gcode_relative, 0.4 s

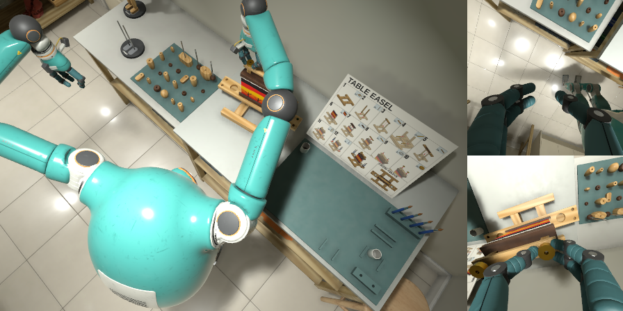R 622 -104 284, 1 0 -100, 50 87 1, 18, tips 0 -18 145, 12 16 146, -12 18 146. L 341 441 302, 0 0 -100, 0 -100 0, 30, tips 0 25 146, 12 -23 147, -12 -23 147. Base. Camera -25 -278 1102, 33 13 -93, 32 -95 -2

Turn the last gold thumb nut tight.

T1 G91 G1 X-0.4 Y-0.4 Z0.9 A0.0 B-0.1 C-4.1 S17.9
T1 M100 (thumb) 0.0 -2.4 1.2
T1 M100 (index) 0.0 3.0 0.6
T1 M100 (middle) 0.0 4.0 2.0
T2 G91 G1 X0.0 Y0.0 Z0.0 A0.0 B0.0 C0.0 S30.3
